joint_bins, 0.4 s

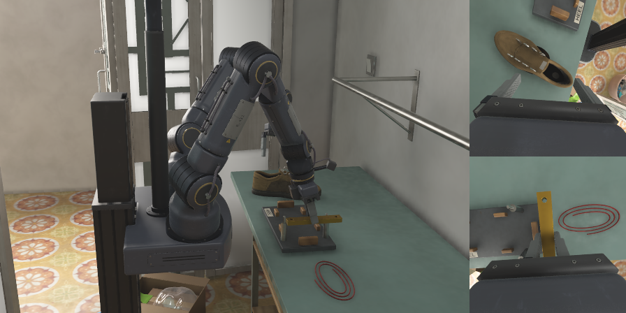R joints -24 29 -6 123 -50 28 62, 411 -110 909, 26 0 -97, 0 -100 0, 26. L joints 18 35 -26 78 11 75 58, 431 435 934, -11 -35 -93, -97 -15 17, 110. Torso joints 522. Base. Camera -24 -1472 1535, 14 94 -30, 99 -15 0

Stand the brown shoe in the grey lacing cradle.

128 128 128 128 128 128 128 39 106 123 112 144 127 106 187 255 128 128 128 128
